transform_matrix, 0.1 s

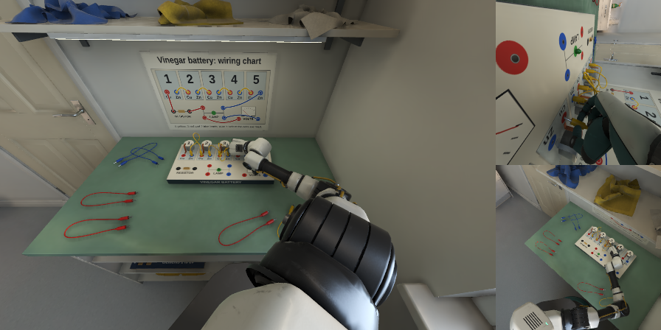R 510 -553 912, 50 -61 -61, 77 63 0, 1, tips 18 35 106, 19 57 107, 6 45 63, -10 43 56, -22 42 51. Base. Head -50 45. Camera 51 -69 1483, 44 -54 -72, -77 -64 1
matrix: -0.389 0.774 0.500 0.510 0.473 0.634 -0.612 -0.553 -0.790 -0.001 -0.613 0.912; gripper: 0.001; thumb: 0.018 0.035 0.106; index: 0.019 0.057 0.107; middle: 0.006 0.045 0.063; ring: -0.010 0.043 0.056; little: -0.022 0.042 0.051
base: 0.000 0.000 0.000
head: -0.881 0.785

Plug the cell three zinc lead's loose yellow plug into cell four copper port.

matrix: -0.388 0.774 0.500 0.515 0.474 0.633 -0.612 -0.556 -0.790 0.000 -0.613 0.910; gripper: 0.000; thumb: 0.019 0.041 0.103; index: 0.020 0.051 0.104; middle: 0.006 0.044 0.063; little: -0.021 0.041 0.051
